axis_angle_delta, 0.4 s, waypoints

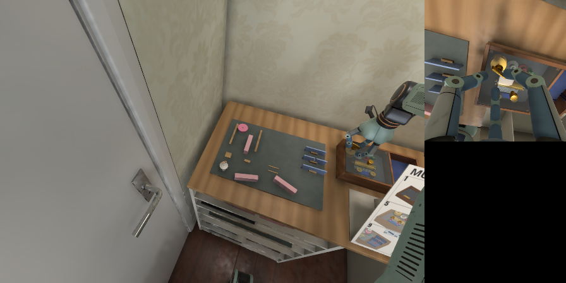R 608 -130 86, 1 0 -100, -26 -97 0, 32, tips 0 -23 147, 24 11 147, -19 12 146. Base. Camera 41 236 699, 54 20 -82, 36 -93 0

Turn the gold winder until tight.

position: 0.3 0.0 0.1; rotation: 0.14 0.86 -0.49 0.3; gripper: 1.7; thumb: 0.0 -0.1 0.0; index: -1.4 0.3 -0.4; middle: -0.1 0.0 0.0
base: 0.0 0.0 0.0
